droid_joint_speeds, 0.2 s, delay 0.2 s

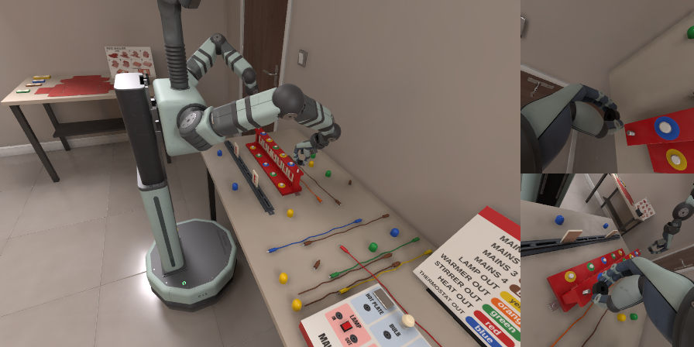R joints 129 35 25 89 15 -60 -125, 482 -221 164, 0 0 -100, -31 95 0, 19, tips 13 20 104, 20 52 105, 5 53 106, -8 36 47. L joints 131 29 47 118 67 14 18, 505 210 175, 1 0 -100, -90 -44 -1, 18, tips 13 -21 104, 21 -50 105, 6 -54 105, -9 -36 47. Torso joints 689. Base. Camera -46 -906 714, 36 72 -60, 91 -40 7

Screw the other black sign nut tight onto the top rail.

[0.02, -0.14, -0.09, -0.12, -0.05, -0.26, -0.22, 0.94, 0.000, 0.000, 0.000, 0.000, 0.000, 0.000, 0.000, 0.000, 0.000, 0.000, 0.000, 0.000, 0.05, -0.96, -0.38, -0.42, 0.13, -0.90, 1.68, 0.96, 0.000, 0.000, 0.000, 0.000, 0.000, 0.000, 0.000, 0.000, 0.000, 0.000, 0.000, 0.000, 0.000, 0.000, 0.000, 0.00]
